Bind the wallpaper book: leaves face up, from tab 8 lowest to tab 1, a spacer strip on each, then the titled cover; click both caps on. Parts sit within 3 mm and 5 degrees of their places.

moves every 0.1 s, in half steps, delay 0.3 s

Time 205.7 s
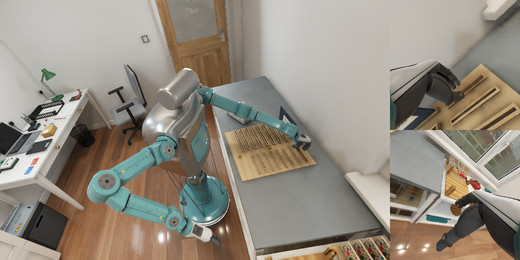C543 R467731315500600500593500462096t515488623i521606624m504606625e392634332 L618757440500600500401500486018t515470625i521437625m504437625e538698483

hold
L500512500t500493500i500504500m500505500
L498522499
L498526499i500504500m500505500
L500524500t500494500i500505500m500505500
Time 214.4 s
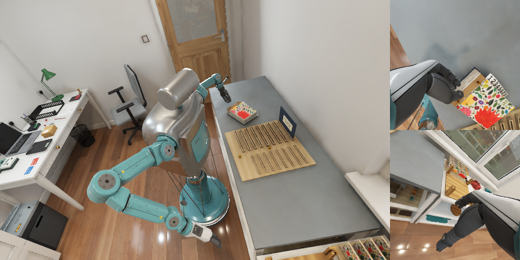C543 R467731315500600500593500462096t515488623i521606624m504606625e392634332 L526748586549542424519409462013t515467624i521440626m505439626e452704565

L534484487505514494500t500502500
L550478483508520488500m500499500
L571470475510528483500
L588464468511536481500
L604460460514540475500
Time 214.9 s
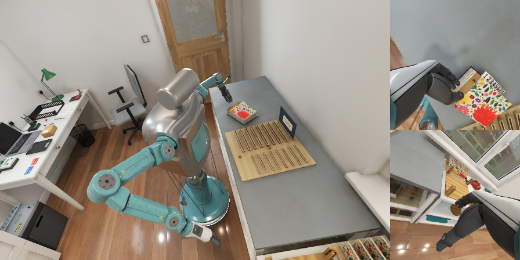C543 R467731315500600500593500462096t515488623i521606624m504606625e392634332 L531746584545542421513410459018t515470624i521437626m504437626e456704566

L616462454515544472500e580480517
L618468449512544468500
L617474446510544465500
L614486445507540461500
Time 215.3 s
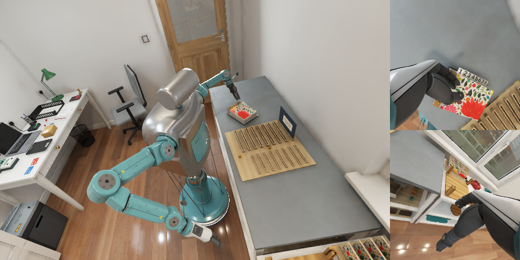C543 R467731315500600500593500462096t515488623i521606624m504606625e392634332 L550738576530544415487414451018t515470624i521437626m504437626e471701570

L608496442506538459500
L601506439501534454500
L593516437498530453500
L583526435497526450500
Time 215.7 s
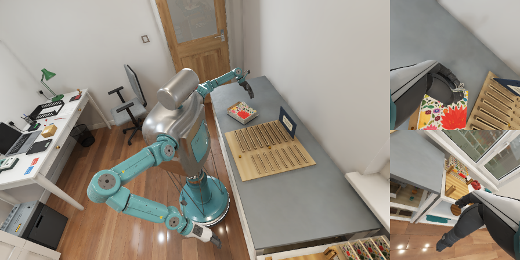C543 R467731315500600500593500462096t515488623i521606624m504606625e392634332 L574734565513544411451425455018t515470624i521437626m504437626e489699569

L575532433495522449500
L565534431491518447500
L557536429492516446500
L547538431493512448500
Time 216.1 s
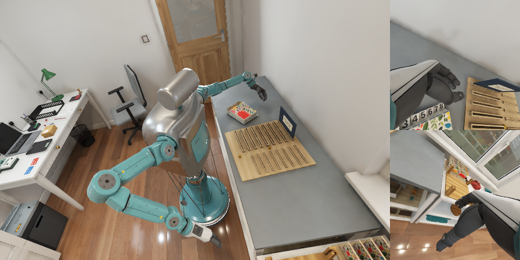C543 R467731315500600500593500462096t515488623i521606624m504606625e392634332 L592737552508540409420448471018t515470624i521437626m504437626e503705560

L541534435493508453500
L531530442494506460500
L524524447496504470500
L517516459498502481500
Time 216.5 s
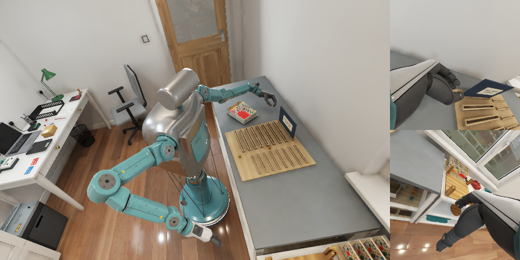C543 R467731315500600500593500462096t515488623i521606624m504606625e392634332 L604744538511531406404480483018t515470624i521437626m504437626e514712546

L510510474498502490500
L504506486500500496500
hold
hold
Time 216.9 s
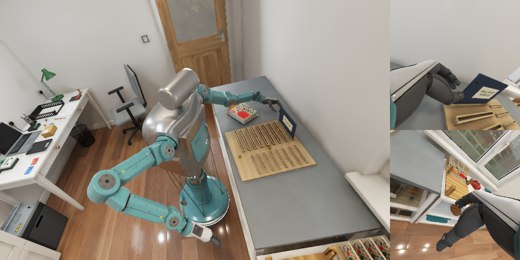C543 R467731315500600500593500462096t515488623i521606624m504606625e392634332 L609748528514526404401499485018t515470624i521437626m504437626e520712539

hold
hold
L503504488t500498500i500503500m500503500
L505506474t500496500i500506500m500506500
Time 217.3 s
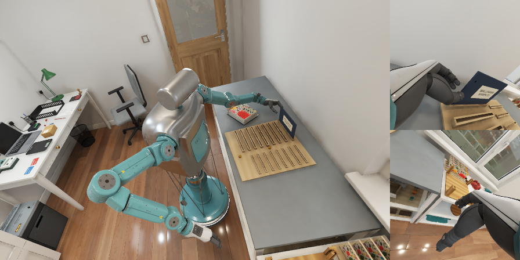C543 R467731315500600500593500462096t515488623i521606624m504606625e392634332 L609749526514526404401500485018t515470624i521437626m504437626e520713538

L506508468t500496500
L504508471t500496501i500506500m500506500
L503506479t500496501i500506500m500506500
L501504487t500496500i500506500m500506500
Lt500494499i500506499m500505499
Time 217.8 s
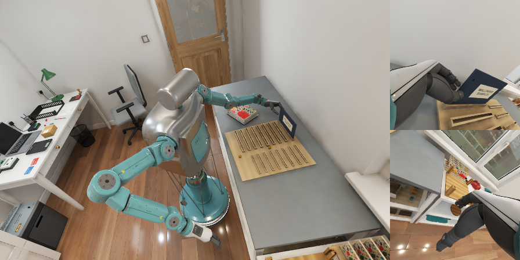C543 R467731315500600500593500462096t515488623i521606624m504606625e392634332 L610750521514526404401500485009t515466624i521442626m504442626e519716536

Lt501491497i500506498
Lt502475490i499514493m501508495
Lt505462480i498523487m501512492
Lt506459476i498526485m501514491
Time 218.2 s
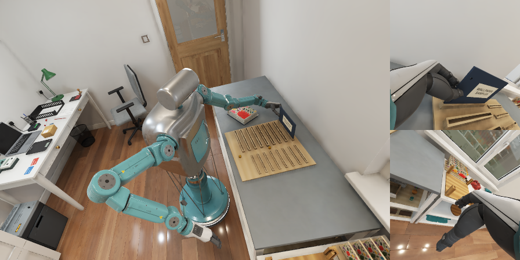C543 R467731315500600500593500462096t515488623i521606624m504606625e392634332 L610750519514526404401500485001t515463625i521448626m504447626e518716535

Lt506460477m501514492
hold
hold
L500486500
L502470501
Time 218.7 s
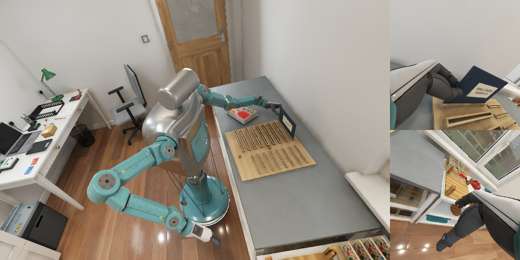C543 R467731315500600500593500462096t515488623i521606624m504606625e392634332 L610751519514526404401500485000t515461624i521448625m505447625e518717535

L502444501
L501422503
L496416505e472500533
L490422507497500503500
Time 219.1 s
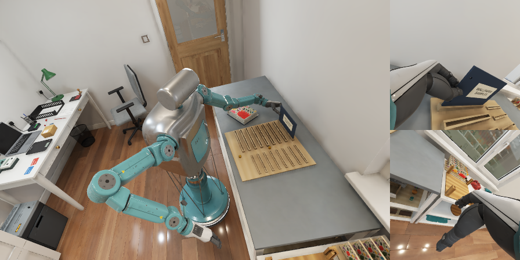C543 R467731315500600500593500462096t515488623i521606624m504606625e392634332 L611745519514526405401500485000t515461624i520448625m505447625e515718536

L475438517490500508500
L459454532484500515500
L436472548477502520500
L419486562472500527500
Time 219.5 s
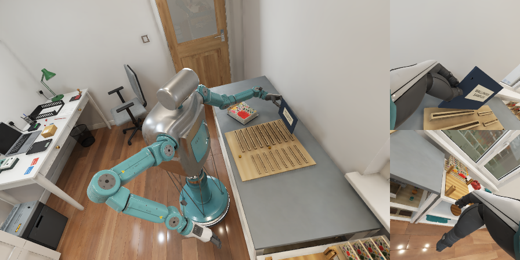C543 R467731315500600500593500462096t515488623i521606624m504606625e392634332 L608729521514525404401497485000t515461624i520448625m505448625e509718543

L401502571468500536500
L391512578467500542500
L388522580469500548500
L390528581472498551500
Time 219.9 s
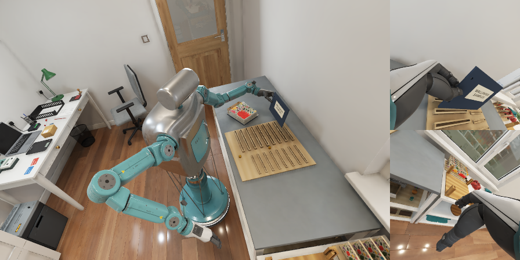C543 R467731315500600500593500462096t515488623i521606624m504606625e392634332 L592725533511509401404475487000t516461624i520448625m505448624e496719552

L394528581475498554500
L397526580479498556500
L402522578485498557500
L406522575488496559500
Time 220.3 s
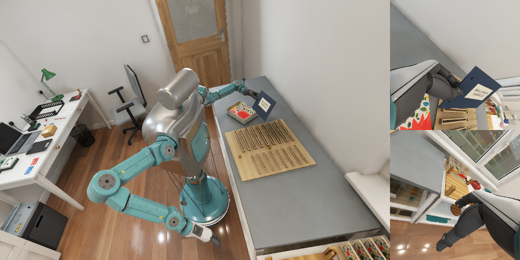C543 R467731315500600500593500462096t515488623i521606624m504606625e392634332 L569729550513493401420440494000t516461624i520448625m505448624e480715559

L412526572492494560500
L417528565497494560500t505460477i498526485m500512494
L427532559501492555500
L434536551502490549500e490460522
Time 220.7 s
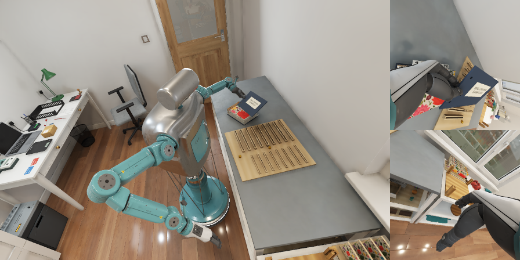C543 R467731315500600500593500462096t515488623i521606624m504606625e392634332 L549734565520491402452412498000t516462624i520448625m505449624e471706567

L445536543502490543500m503510495
L455536535503492537500
L469534525504494528500
L476530518503494521500t504460477m500512494
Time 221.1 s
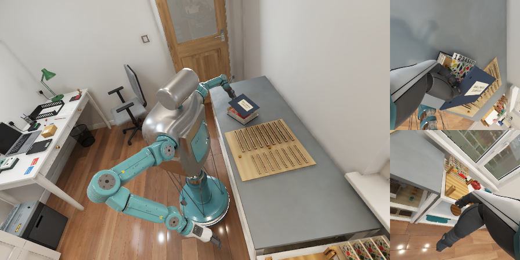C543 R467731315500600500593500462096t515488623i521606624m504606625e392634332 L536741576528501404487401495000t516462624i521448625m503449624e469698571

L484526510502496514500
L493518506
L499510502i497525486m496513492
hold
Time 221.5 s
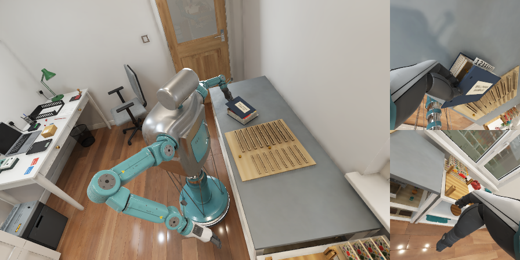C543 R467731315500600500593500462096t515488623i521606624m504606625e392634332 L531748581532508406504400493000t517462624i521449625m509448625e470697572

hold
hold
hold
L498506499
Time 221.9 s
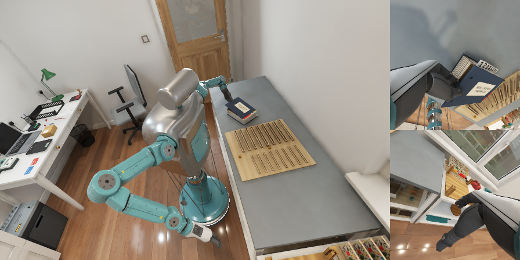C543 R467731315500600500593500462096t515488623i521606624m504606625e392634332 L531749581532509406505400493000t517462624i521449625m509448625e471697572

L499514497498498499500
L499516497495498497500
L500514500492500494500
hold
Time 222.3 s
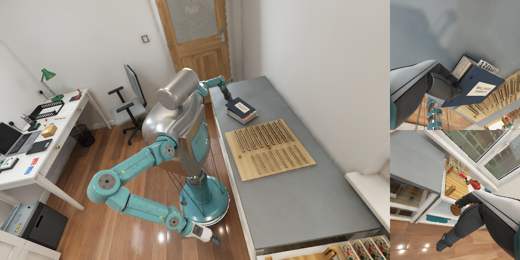C543 R467731315500600500593500462096t515488623i521606624m504606625e392634332 L530751581532508406505400493000t517462624i521449625m509448625e471698572

L500502500
L498500499500500500500t504460476i497524486m497514491
hold
L500500500m498514492
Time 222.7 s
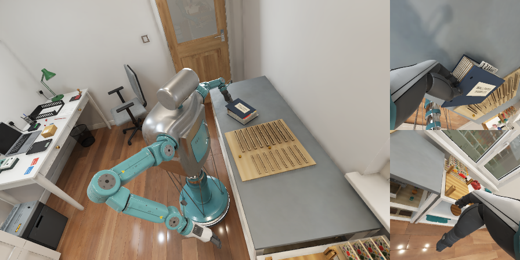C543 R467731315500600500593500462096t515488623i521606624m504606625e392634332 L530752581532504405502400497000t517462624i522449625m509448625e474699571

Lm502511494
hold
Lt503478491i499513494m500506497
Lt499500500i500501500m497502499
